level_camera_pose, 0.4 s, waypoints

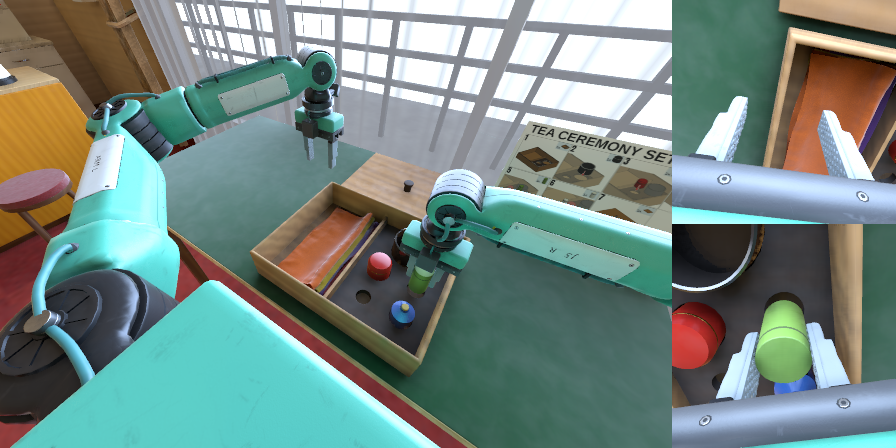R 181 444 279, 1 100 0, 83 -1 -56, 38. L -40 343 571, 0 100 0, 83 0 -56, 60. Base. Camera 532, 0 72 70, 100 0 0
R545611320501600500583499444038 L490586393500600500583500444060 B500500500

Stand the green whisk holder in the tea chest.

R545612320501600500583499444031 L490586393500600499583500444060
